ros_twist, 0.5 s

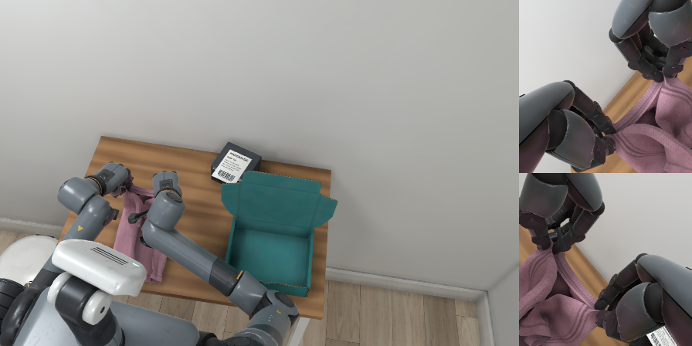R 561 110 118, 26 3 -97, 87 42 24, 0, tips 17 43 121, 24 57 124, 6 56 124, -13 51 121. L 547 229 118, 25 3 -97, -95 18 -24, 0, tips 17 -43 121, 24 -57 125, 6 -56 124, -13 -51 121. Base. Camera -161 -246 1323, 59 8 -81, 24 -97 8

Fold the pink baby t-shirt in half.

right_twist: {linear: {x: -0.042, y: -0.005, z: 0.029}, angular: {x: 0.01, y: -0.08, z: 0.00}}
right_gripper: {position: 0.000}
right_thumb: {thumb_x: 0.000, thumb_y: 0.000, thumb_z: 0.000}
right_index: {index_x: 0.000, index_y: 0.000, index_z: 0.000}
right_middle: {middle_x: 0.000, middle_y: 0.000, middle_z: 0.000}
right_ring: {ring_x: 0.000, ring_y: 0.000, ring_z: 0.000}
left_twist: {linear: {x: -0.042, y: -0.006, z: 0.029}, angular: {x: 0.02, y: -0.09, z: 0.00}}
left_gripper: {position: 0.000}
left_thumb: {thumb_x: 0.000, thumb_y: 0.000, thumb_z: 0.000}
left_index: {index_x: 0.000, index_y: 0.000, index_z: 0.000}
left_middle: {middle_x: 0.000, middle_y: 0.000, middle_z: 0.000}
left_ring: {ring_x: 0.000, ring_y: 0.000, ring_z: 0.000}
cmd_vel: {linear: {x: 0.000, y: 0.000}, angular: {z: 0.000}}
